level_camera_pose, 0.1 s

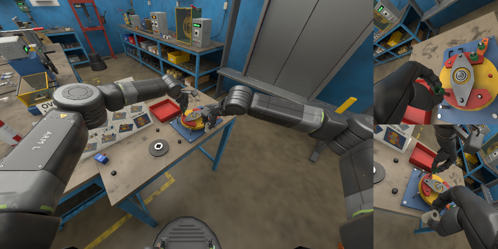R 101 415 412, -1 100 0, -40 0 91, 16, tips 15 31 124, 23 61 125, 6 62 126, -10 43 56, -22 42 51. L -19 450 574, 0 100 0, -34 0 -94, 12, tips 15 -33 124, 23 -60 126, 7 -60 125, -10 -43 56, -22 -42 51. Base. Head 0 45. Camera 577, 0 71 70, 100 0 0
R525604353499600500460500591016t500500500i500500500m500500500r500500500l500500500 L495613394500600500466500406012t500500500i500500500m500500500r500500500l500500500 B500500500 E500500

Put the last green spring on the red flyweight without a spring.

R525604353499600500460500591000t501514496i499493498m500493497r500499500l501500500 L495613394501600500466500406000t502486496i499510497m500504498l501501500
